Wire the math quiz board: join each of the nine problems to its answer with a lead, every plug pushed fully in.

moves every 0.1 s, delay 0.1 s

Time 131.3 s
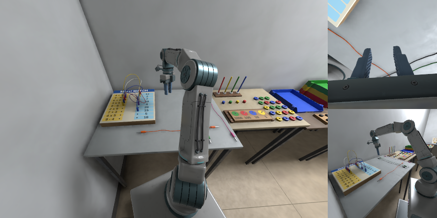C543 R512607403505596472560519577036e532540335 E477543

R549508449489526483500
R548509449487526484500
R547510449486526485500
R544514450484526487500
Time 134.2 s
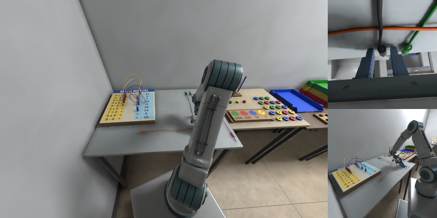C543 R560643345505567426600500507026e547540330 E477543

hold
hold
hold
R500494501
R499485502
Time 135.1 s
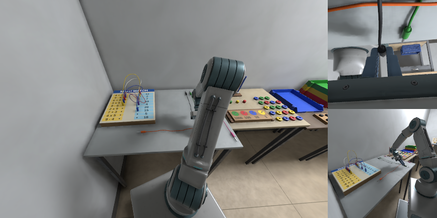C543 R558633346505567426600500507013e544535325 E477543

R457464518499501500500
R447477521499502500500
R442488523499502499500e488505512
R440493523501503499500
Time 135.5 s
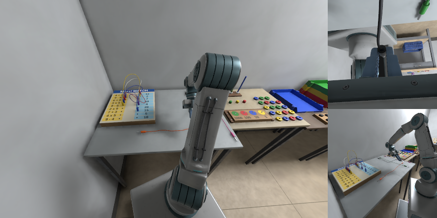C543 R542618353505567426600500506013e536532322 E477543

R440494523506504499500
R439492522511503499500
R439489521517503499500
R439488521521503498500
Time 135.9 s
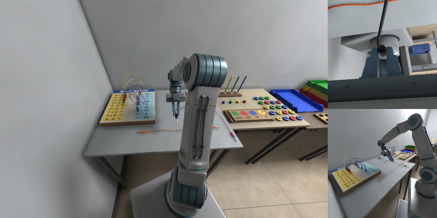C543 R517614362504572431600497502013e530534325 E477543

R440488521522503497500
R440488521522502497500
R440488520523501497500
R439488519524501497500
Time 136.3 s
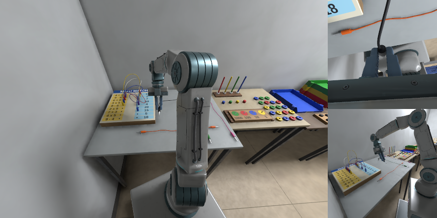C543 R492609370505589454600493498013e521530320 E477543

R439488517525501497500
R439488517527501498500
R440489514530500499500
R443492513531499499500
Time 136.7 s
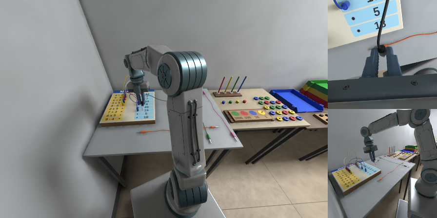C543 R467604377508599488599491493013e512529315 E477543

R449497512532499500500
R453503512532499500500
R457511513532498501500
R458520515531498501500
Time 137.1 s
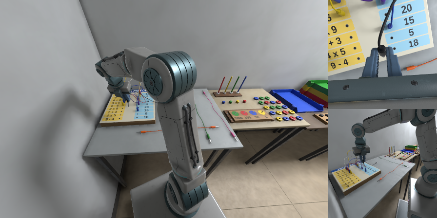C543 R445603382509594532599494490013e505528308 E477543

R462528519526498501500e473511510
R468533524519499501500e470516518
R480532527510499501500
R489526525
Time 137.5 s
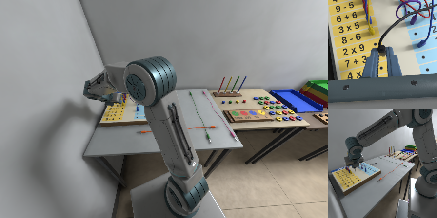C543 R429613389506577563600499491013e494532311 E477543

R496518520502500500500
R500513515
R500507507
hold
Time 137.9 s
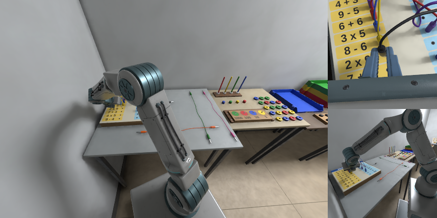C543 R426622397506575566600500491013e488537317 E477543

R500500500
hold
hold
R501501500
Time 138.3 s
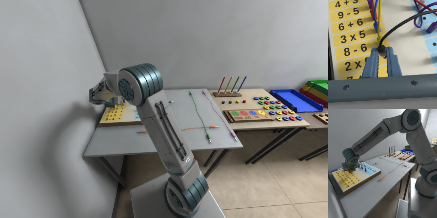C543 R426622398506574566600500491013e488537317 E477543

R502503499501500501500
R502507500
R501509500501500500500
R500509500
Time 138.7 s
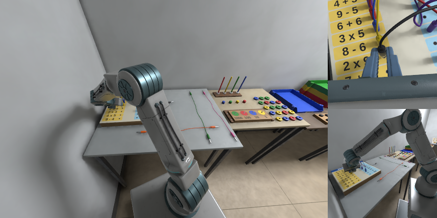C543 R426624398505574567600501491013e487537317 E477543

R500507500
hold
hold
hold
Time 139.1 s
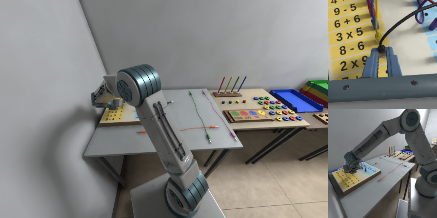C543 R426626398506574567600501491013e486538318 E477543

R500501500
R500504500
R501508500
R501510500
R500512500
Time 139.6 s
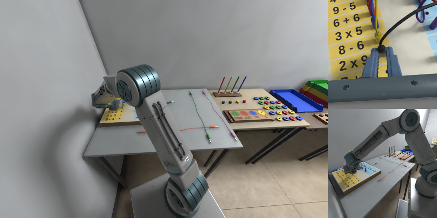C543 R426628398506574568600501491013e486539318 E477543

R500513500
R501514500
R501516500
R500514500
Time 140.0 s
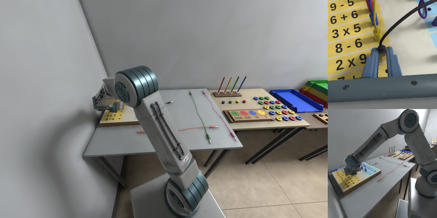C543 R426631398506573568600501491013e484540319 E477543

R500512500
hold
hold
R500506500
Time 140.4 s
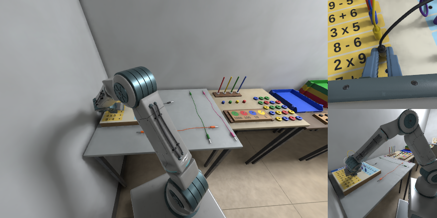C543 R426632399506572569600501491013e483540319 E477543

R500501500
R500499500
R500499500499499500510
hold
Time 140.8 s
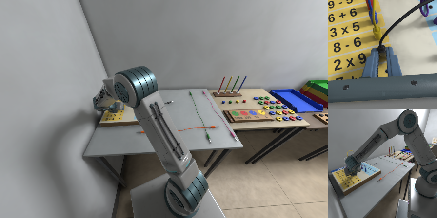C543 R426632398506573568600501491013e484540319 E477543

hold
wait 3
R501500500
R501499499
R500495496
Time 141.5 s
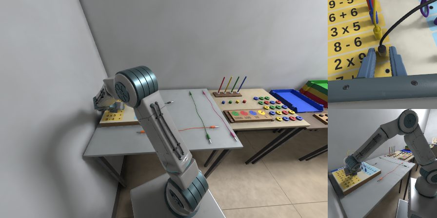C543 R426632398505574568600501492023e484540319 E477543

R499490491
R499481483500501498500
R499474477500500494500
R498471473499497485500
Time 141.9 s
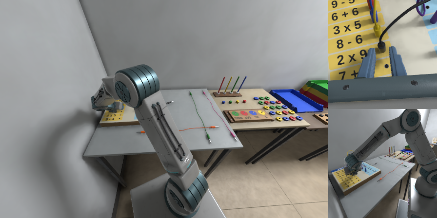C543 R426628394506573568600500491023e486538316 E477543

R499471474498494476500
R501472475494489474500
R504472477489485477500
R512473482485482481500
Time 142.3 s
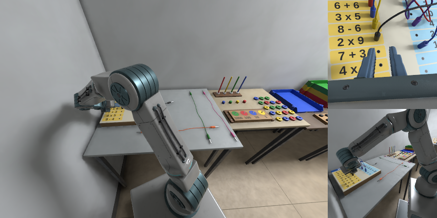C543 R426616384520572566596472501023e486535311 E477543

R518477488483481483513
R526484499482480484500
R531491507481480485500
R533498514480480484500e518499513
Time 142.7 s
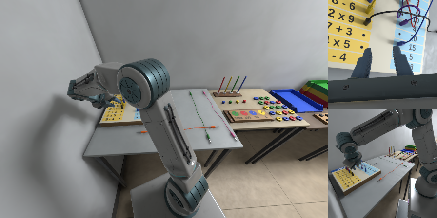C543 R433606379523580555581453534036e493531309 E477543

R532501517481481484500
R531503519482481483500
R529503518482480483500
R528503518483480482500
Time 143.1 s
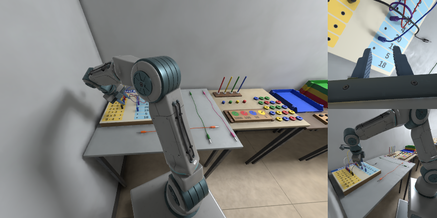C543 R446606385529587539556451567036e499532315 E477543

R528503518485481480500
R528503518487481479500
R527502518488481478500
R526502517490481478500
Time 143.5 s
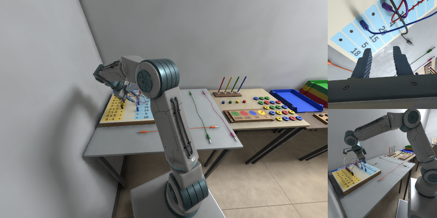C543 R458607392544585530521458588036e499536322 E477543

R525503517492480477500
R527503518493478478500
R530504520493477481500
R539506525491480486500
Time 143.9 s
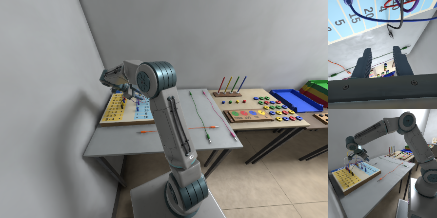C543 R468609400559572535482469593036e498538326 E477543

R548509530489486489500e521501510
R552515532489493492500
R551522531490497494500
R548528528491499495500
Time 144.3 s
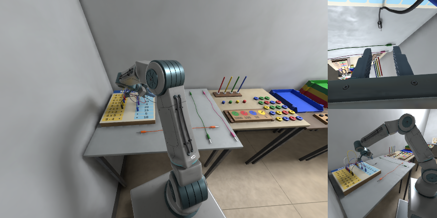C543 R486612412563567538458488590036e504539330 E477543

R546534525493500496500
R539535521496500497500
R530531517
R520522512
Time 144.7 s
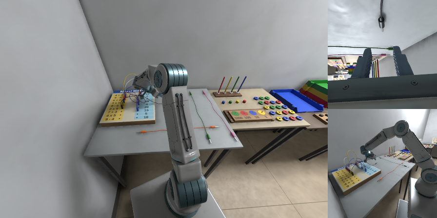C543 R505626423567567532457500590036e509545339 E477543

R513514507500500500500
R506506503
hold
hold
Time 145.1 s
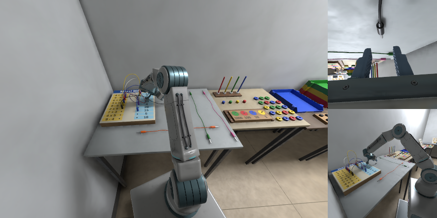C543 R511632426567567532457500590036e510548343 E477543

hold
R501503500500500500490
R502507500
R503514501
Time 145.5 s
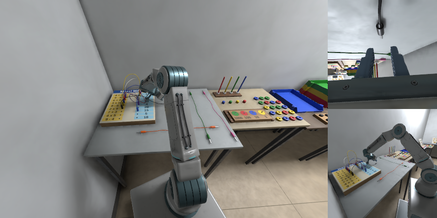C543 R511633427567567532457500590026e510548343 E477543

R504518501500501500500e503508509
R504520500
R503518500
R501513500
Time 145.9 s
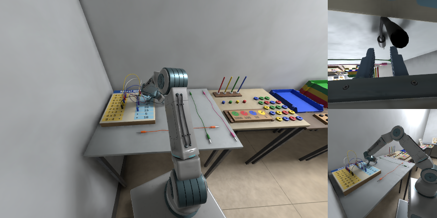C543 R513640427568567531458500591026e511551346 E477543

R500509500
R500504500
hold
hold
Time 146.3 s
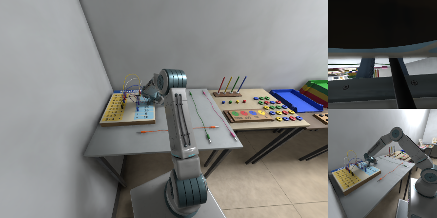C543 R513644427568567531458500591026e511553348 E477543

R500500500500500500474
hold
hold
R499500500
hold
